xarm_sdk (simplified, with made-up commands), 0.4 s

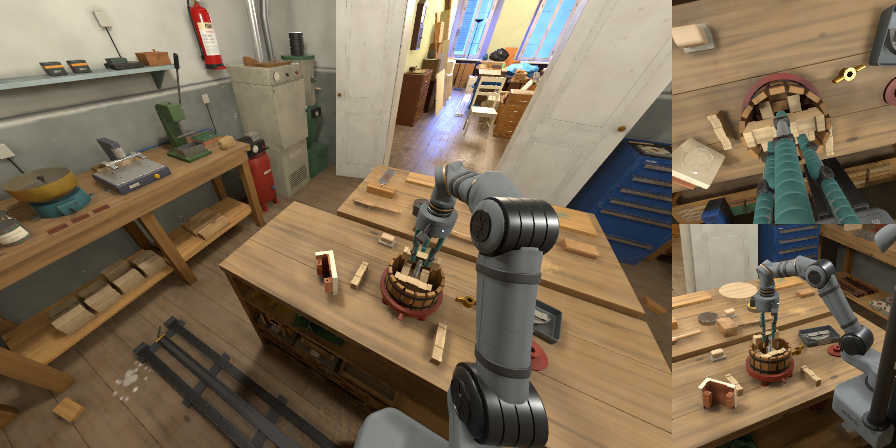R 583 196 184, 0 0 -100, 51 -86 0, 38. Base. Camera 14 209 762, 66 36 -66, 48 -88 0
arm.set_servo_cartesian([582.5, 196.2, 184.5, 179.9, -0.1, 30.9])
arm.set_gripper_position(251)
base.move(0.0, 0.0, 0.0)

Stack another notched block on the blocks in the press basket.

arm.set_servo_cartesian([582.6, 196.3, 128.9, 179.9, -0.4, 30.9])
arm.set_gripper_position(190)
